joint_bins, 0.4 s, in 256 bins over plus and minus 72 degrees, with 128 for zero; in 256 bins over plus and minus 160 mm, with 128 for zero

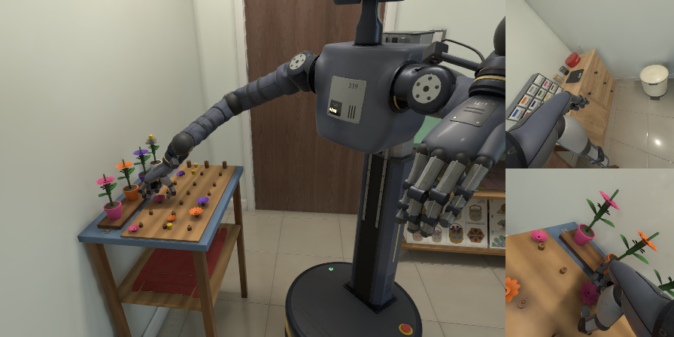R joints 44 57 -60 92 30 -62 69, 586 -392 26, 2 -1 -100, 89 -45 2, 34, tips 15 13 110, 15 81 111, 6 44 74, -10 40 66, -21 39 60. L joints 18 74 23 117 78 -100 21, 423 440 360, 0 0 -100, -100 0 0, 96, tips 15 12 123, 21 -106 124, 4 -106 125, -13 -107 122, -28 -104 102. Torso joints 673. Base. Camera 803 624 588, -46 -78 -43, -85 53 -5

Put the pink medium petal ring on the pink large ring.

128 128 128 128 128 128 128 60 130 135 125 130 121 125 128 128 128 128 128 128 128 128 128 128 128 128 128 128 128 128 255 128 128 128 128 128 128 128 128 128 128 128 128 128 128 128 128 128 128 128
